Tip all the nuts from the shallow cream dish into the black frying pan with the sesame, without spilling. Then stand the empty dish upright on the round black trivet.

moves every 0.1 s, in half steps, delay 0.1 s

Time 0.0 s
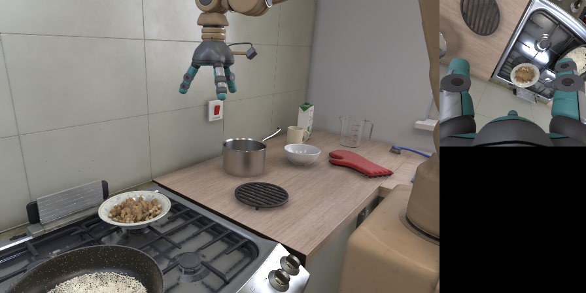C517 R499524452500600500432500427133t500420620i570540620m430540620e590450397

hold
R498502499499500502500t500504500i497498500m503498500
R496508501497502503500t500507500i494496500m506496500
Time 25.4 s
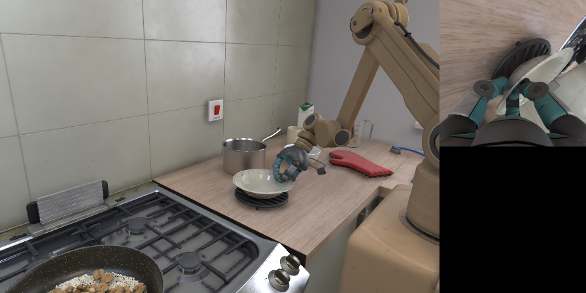C517 R558603490444577471431437464013t500480620i514508618m487508618e601482452

Rt500493499i510506500m490506500
Rt500499500i502501500m498501500
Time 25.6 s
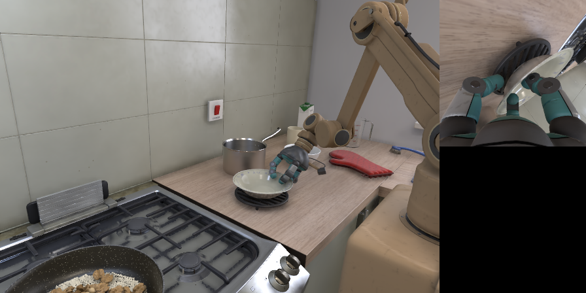C517 R558603490444577471431437464037t500471619i525514620m475514619e601482453

R504496501t500500501i500500501m500500501
R507492504
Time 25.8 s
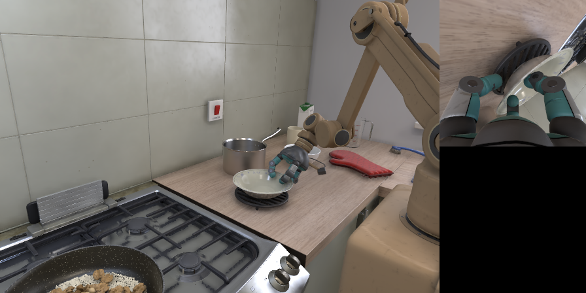C517 R558602490444577471431437464040t500470619i527515619m473515619e601482453

R513482506
R520472508
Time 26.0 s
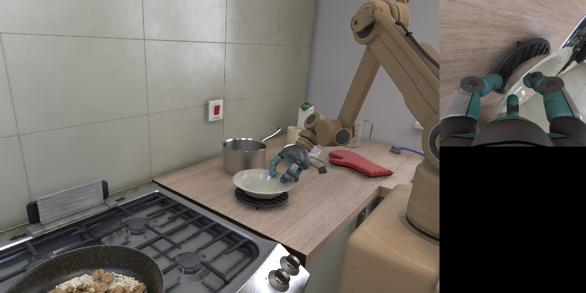C517 R559601491444577471431437464039t500470620i526515620m474515620e601481452

R528460513t500496500i503501500m497501500
R537446517t500493500i506503500m494503500
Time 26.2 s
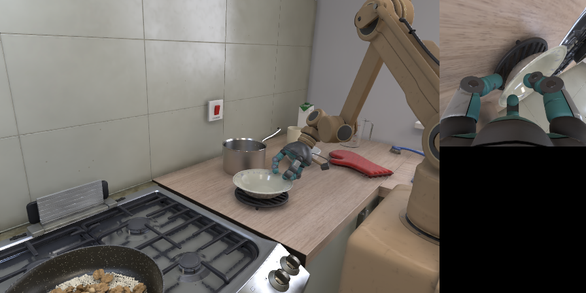C517 R561598492444577471431437464040t500470620i526515620m474515620e603479451

R542432521t500490500i508505500m492505500
R544420522t500489500i510506500m490506500
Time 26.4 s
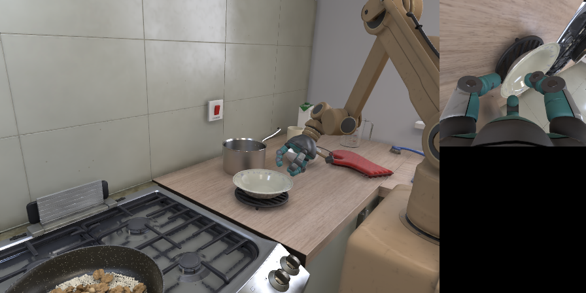C517 R565592494444577471431437464046t500466620i529517620m471517620e606476449

R542418521t500488500i511506500m489506500
R537424517t500488500i511507500m489507500
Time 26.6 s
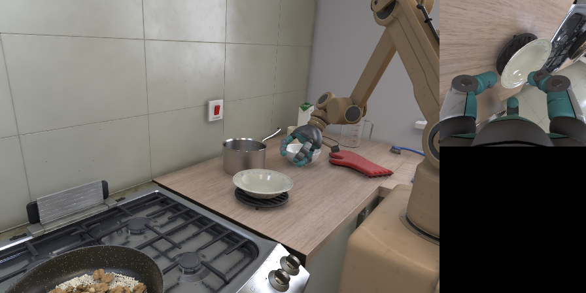C517 R570583497444577471431437464058t500460620i534520620m466520620e609471444

R528438513t500488500i512507500m488507500
R519458508t500488500i512507500m488507500
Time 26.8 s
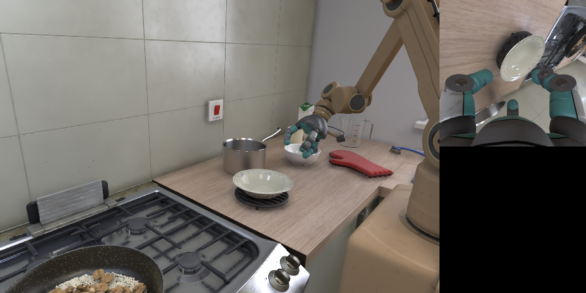C517 R574575498444577471431437464072t500453620i540523620m460523620e611467440

R509476505t500489500i510506500m490506500
R504490501t500493500
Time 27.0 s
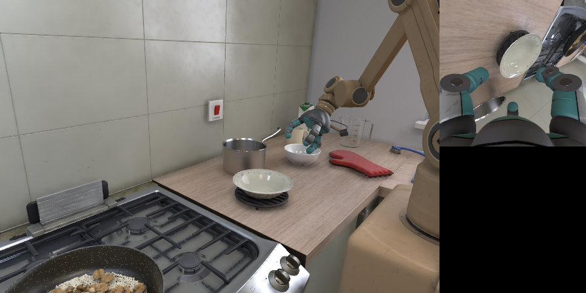C517 R575571499444577471431437464086t500446620i546527620m454527620e613464438

Ri504502499
hold
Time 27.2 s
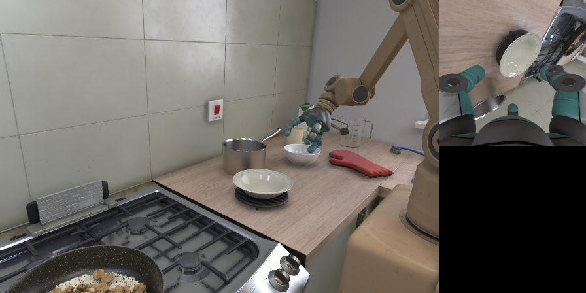C517 R575571499444577471431437464095t500441620i550529620m450529620e613464437

hold
hold
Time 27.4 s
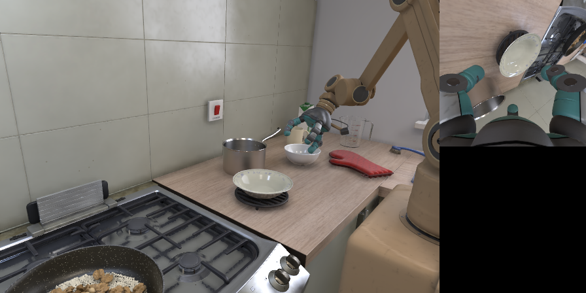C517 R575571499444577471431437464097t500441620i551529620m449529620e613464437

hold
hold
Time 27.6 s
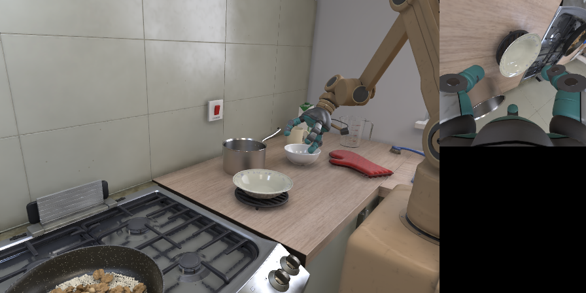C517 R575571499444577471431437464097t500441620i551530619m449530620e613464437

hold
hold
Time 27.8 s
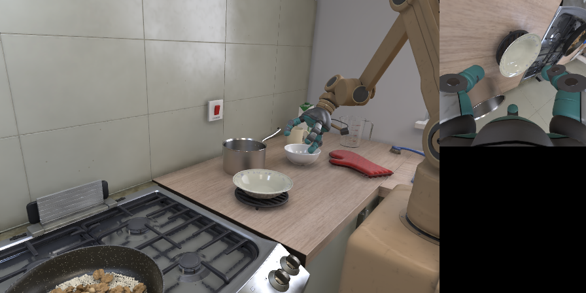C517 R575571499444577471431437464097t500441620i551530619m449530620e613464437

hold
hold
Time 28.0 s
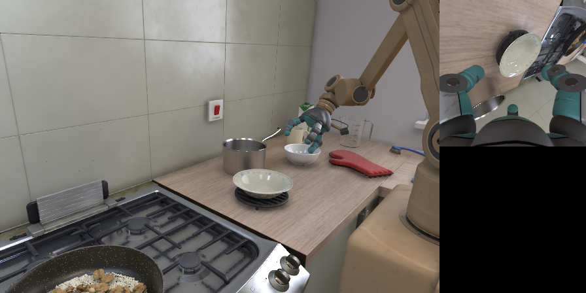C517 R575571499444577471431437464097t500441620i551530619m449530620e613464437

done
